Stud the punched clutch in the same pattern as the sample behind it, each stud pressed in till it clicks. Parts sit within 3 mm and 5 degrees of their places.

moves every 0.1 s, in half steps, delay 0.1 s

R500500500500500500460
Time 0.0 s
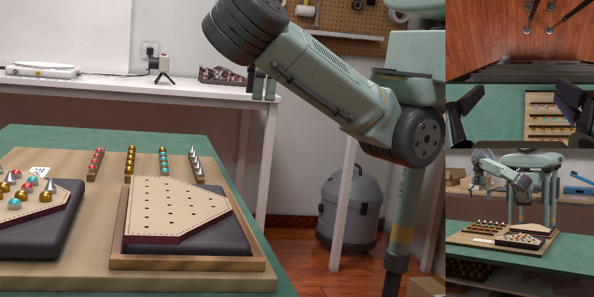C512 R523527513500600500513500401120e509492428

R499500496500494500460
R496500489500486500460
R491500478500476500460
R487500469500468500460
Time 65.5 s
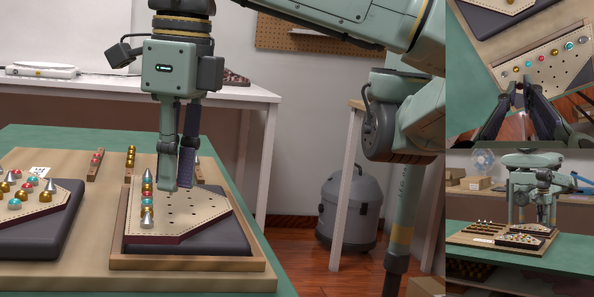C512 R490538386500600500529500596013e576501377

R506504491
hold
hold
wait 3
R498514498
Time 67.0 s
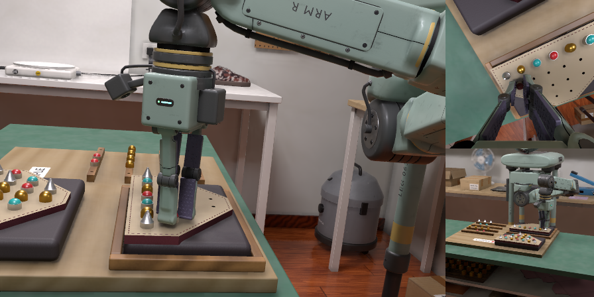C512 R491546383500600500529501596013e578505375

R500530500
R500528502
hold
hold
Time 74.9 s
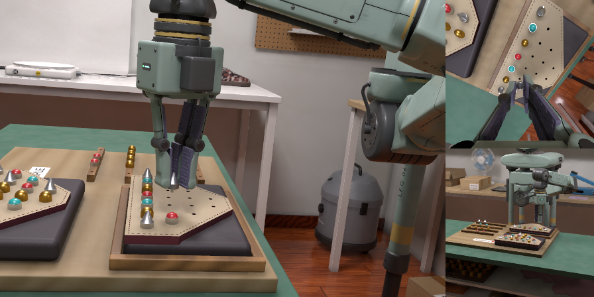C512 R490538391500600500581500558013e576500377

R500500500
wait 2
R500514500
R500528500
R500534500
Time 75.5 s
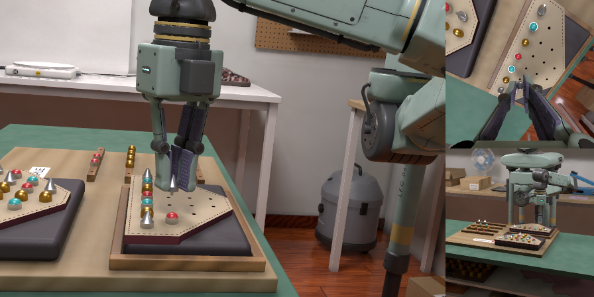C512 R490540391500600500581500558013e576501377

R500528500
R500524500
R500522500
R500520500
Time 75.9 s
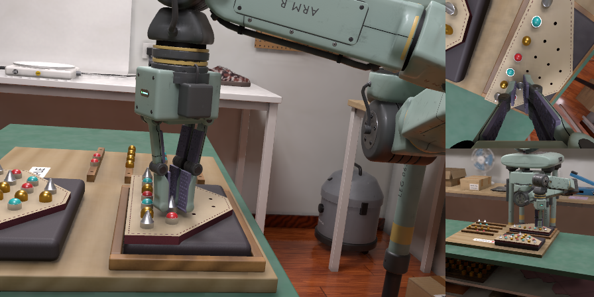C512 R489545391500600500581500558013e576504376

R500522500
R500528500
R500532500
hold
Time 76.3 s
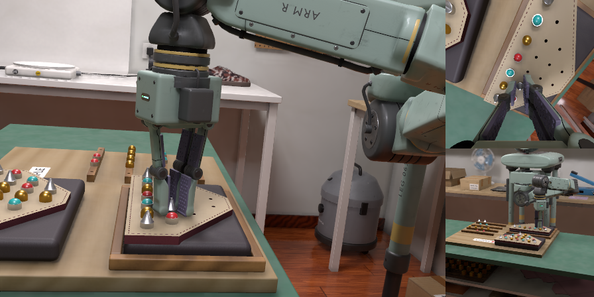C512 R490546391499600499581501558013e577504376

hold
R500514500
R500502500502502500510
R500500500502502500505
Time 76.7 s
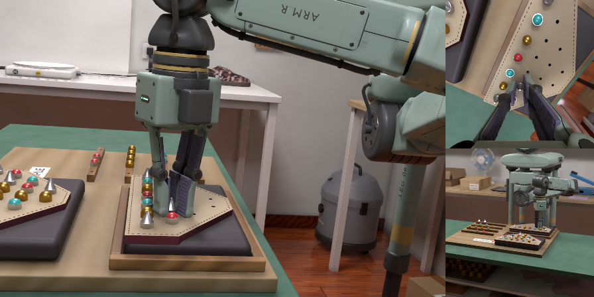C512 R490547391500600500581500558013e577505376

R500500500500500500500
hold
hold
hold
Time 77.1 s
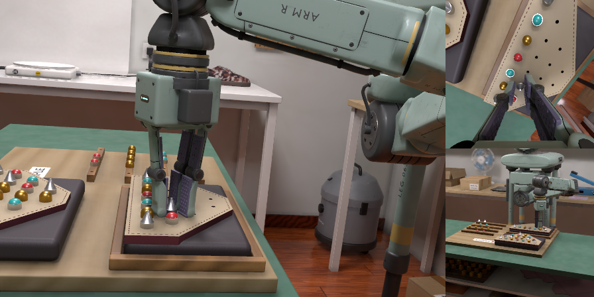C512 R489547391500600500582500558018e577505376

R500488500
R500476502
R496464512
R490462527500500500508
R481470554
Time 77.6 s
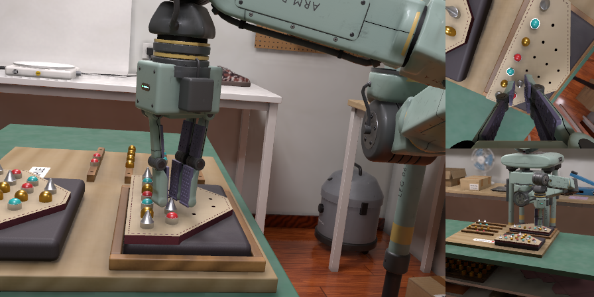C512 R490544391500600500582500558018e576503376

R473486577
R469496590
R466498598
R468500596
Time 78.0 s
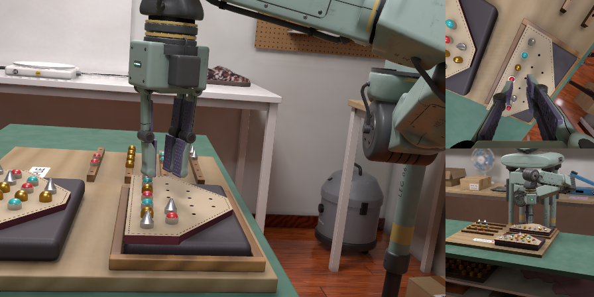C512 R484538406500600500582500558026e568498379

R468500596
R466500598
R466500598
R466500598
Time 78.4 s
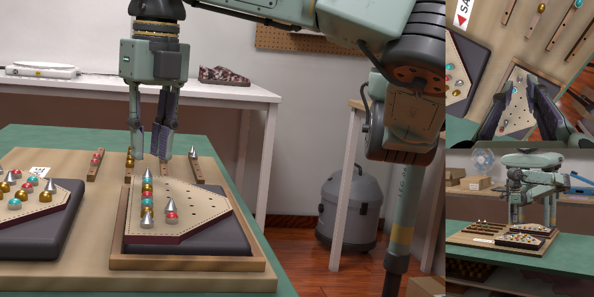C512 R477538426500600500582500558026e555495384

R468502596e427500535
R468504594e424518532
R470510586
R476516571
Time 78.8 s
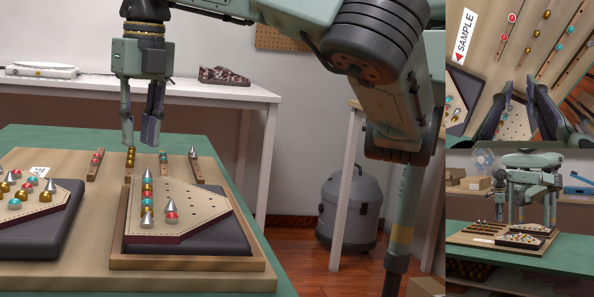C512 R471539446500600500582500558026e540494391

R481520554
R486522536
R492522523
R496516510
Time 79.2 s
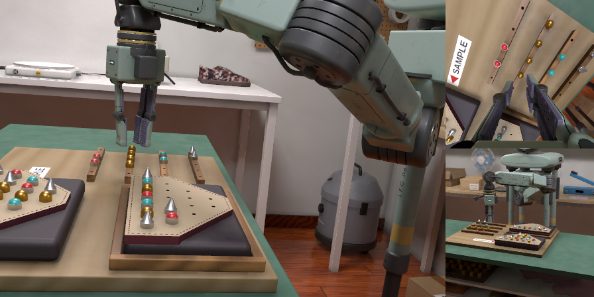C512 R466542458500600500582500558026e531495397

R499510504
hold
hold
hold
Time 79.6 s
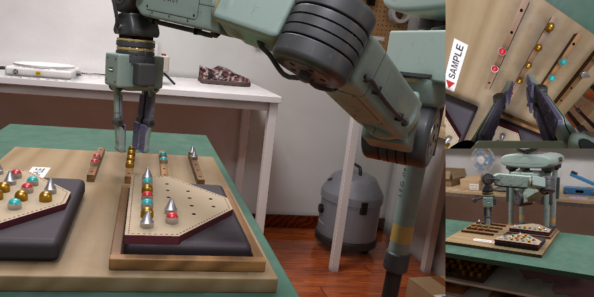C512 R466545460500600500582500558026e530496397

hold
hold
R500514500
R498526500
R498530498
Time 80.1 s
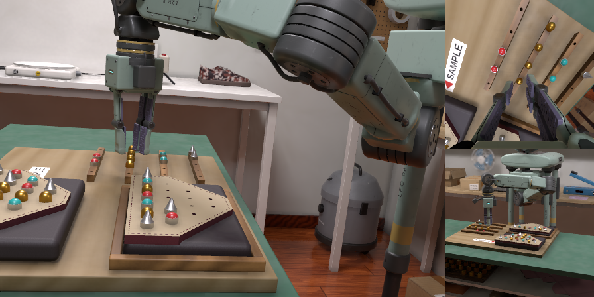C512 R466547460500600500582500558026e530497397

R500524500
R500516500
R500508500500500500474
R500504500
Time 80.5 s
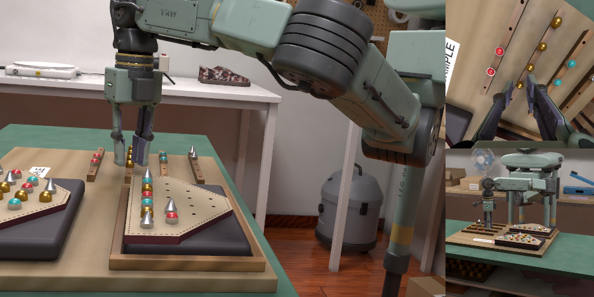C512 R466551460500600500582500558026e530499396

R500502500
hold
hold
hold
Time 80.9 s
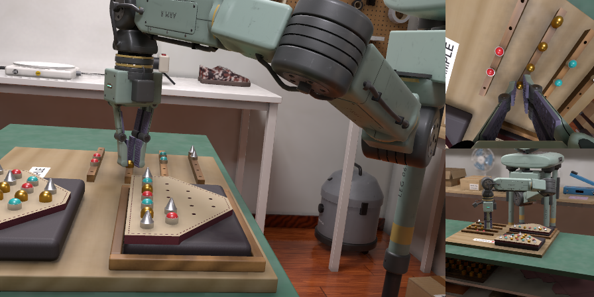C512 R466552460500600500582500558012e530499396

hold
R500488500
R500474498
R503456492
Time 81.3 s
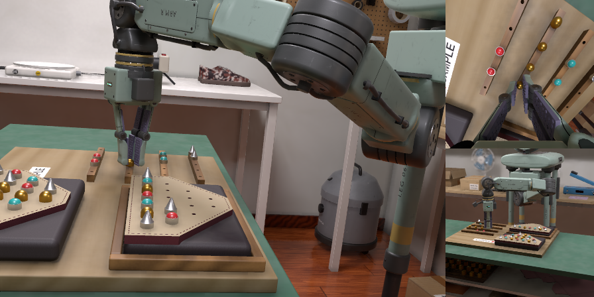C512 R466551460500600500582500558011e530499396

R507446481
R518446454
R526458429
R533472410
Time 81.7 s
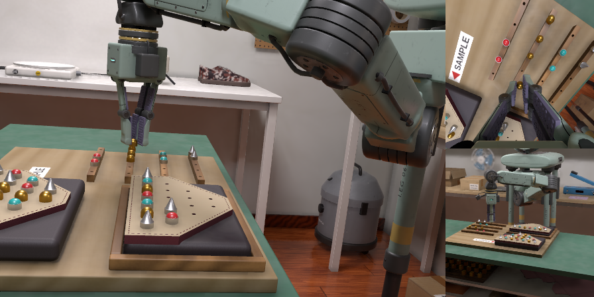C512 R468540453499600500582500558011e534495395

R536488405
R539498401
R537502399
R537502399
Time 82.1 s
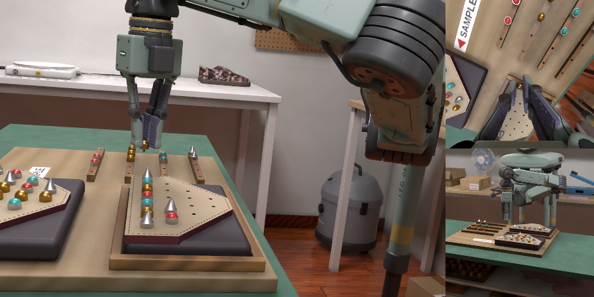C512 R476537433499600501582500558011e548496386

R537500399
R536500405
R533500410
R529502424
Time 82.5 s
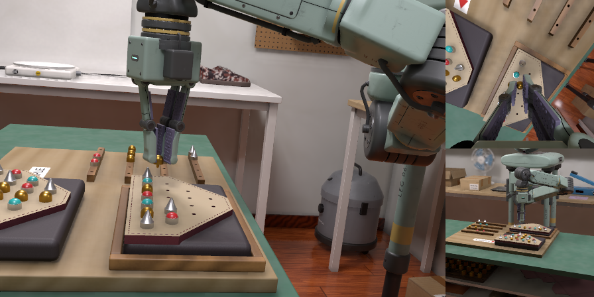C512 R483537413500600501582500558011e562501379

R525502437
R518502454e529500495
R511502467e522490500
R507502481e517482505
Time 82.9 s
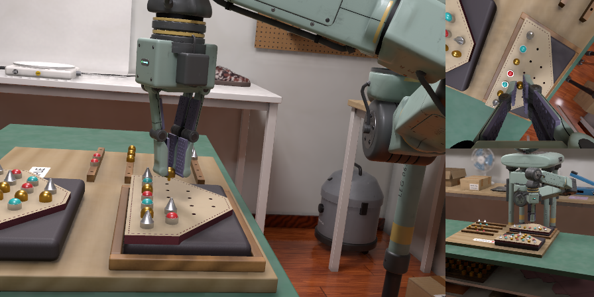C512 R488538400500600500582500558011e571503377

R504502490e511482506
R501502496e505486505
Re502496500
hold
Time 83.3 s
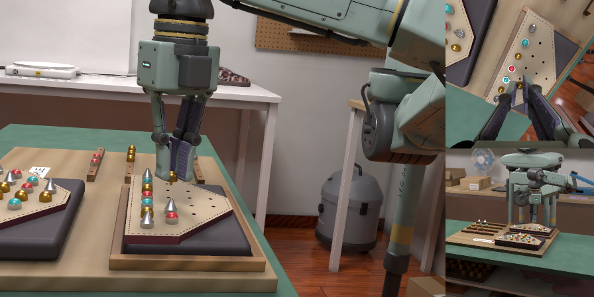C512 R488538398500600500582500558011e574499378

hold
hold
R500514500
R500528500
R500534500
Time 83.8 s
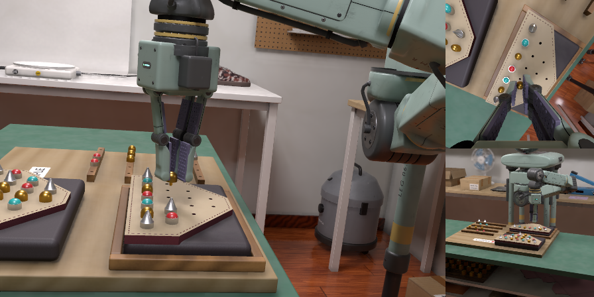C512 R488539398500600500582500558011e574500377

R500530500
R500524500
R500520500
R500520500
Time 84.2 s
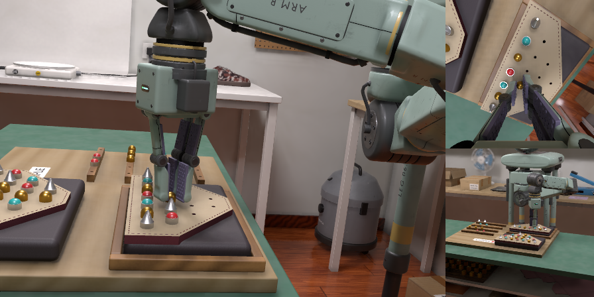C512 R488545398500600500582500558011e574503376

R500524500
R500530500
R500532500
R500532500
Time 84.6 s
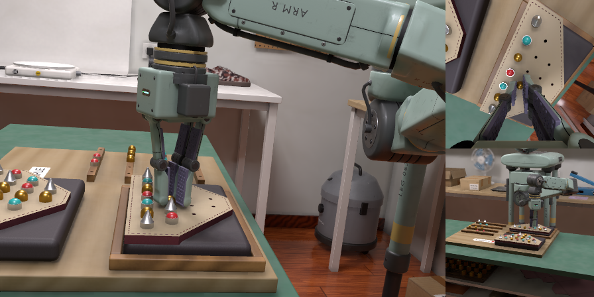C512 R489546398499600499582501558011e574504376

hold
hold
R500516500
R500502500503500496510
R500500500502500498506
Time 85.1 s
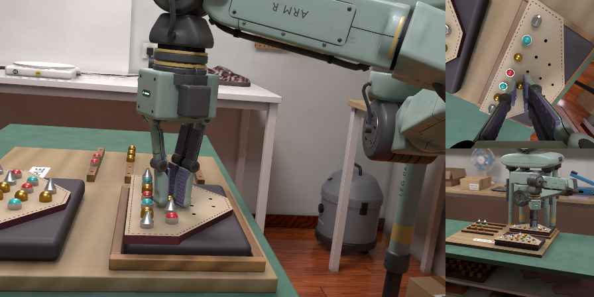C512 R489546398499600500582501558011e575504376

R500498500500500500500
hold
hold
hold
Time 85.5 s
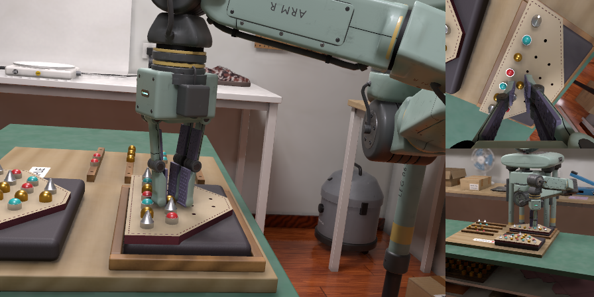C512 R489546398500600500582500558017e574503376

R500488500
R499474504
R495464515
R489464533500500500509
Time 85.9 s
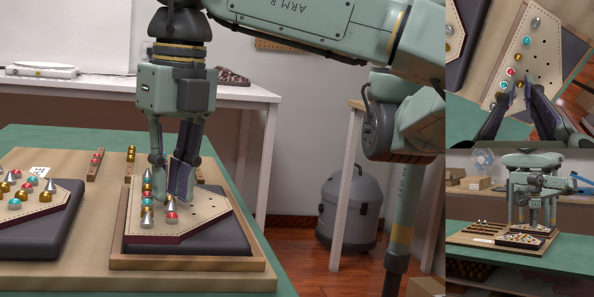C512 R488544398500600500582500558017e574502377

R478476557
R473490581
R468498594
R468500598
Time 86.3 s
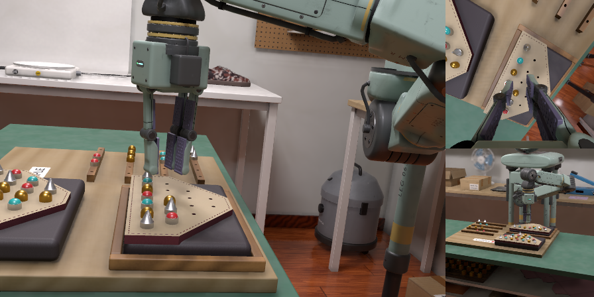C512 R485538409500600500581500558026e567498379

R466500598
R465500600
R467500600
R468500598e427498535
